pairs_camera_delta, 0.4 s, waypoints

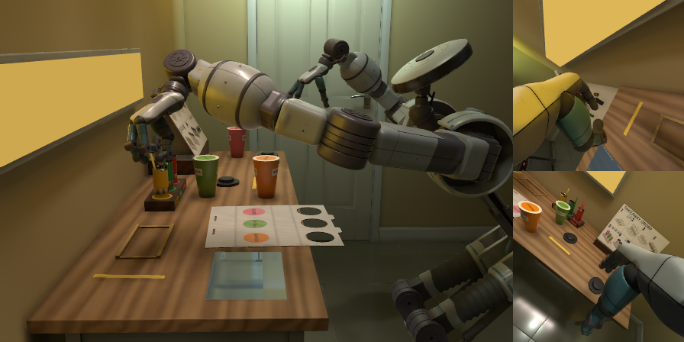R 220 -275 2054, 1 97 25, -98 6 -16, 119, tips 21 -14 152, 30 130 154, 6 130 155. L -236 -17 1139, 12 99 -2, 54 -5 84, 12, tips 24 -36 133, 26 -81 136, 8 -54 93. Base. Camera 1359, -1 -97 -25

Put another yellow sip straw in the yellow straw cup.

R: position x=+0 y=+0 z=+0 thumb thumb_x=+0 thumb_y=+0 thumb_z=+0 index index_x=+0 index_y=+0 index_z=+0 middle middle_x=+0 middle_y=+0 middle_z=+0 | L: position x=+15 y=+118 z=-52 rotation rx=+11.0 ry=-25.2 rz=+1.0 grip=+1 thumb thumb_x=+0 thumb_y=+1 thumb_z=+0 index index_x=+0 index_y=+0 index_z=+0 middle middle_x=+0 middle_y=+0 middle_z=+0 | base forward=+0 left=+0 turn_left=+0.0
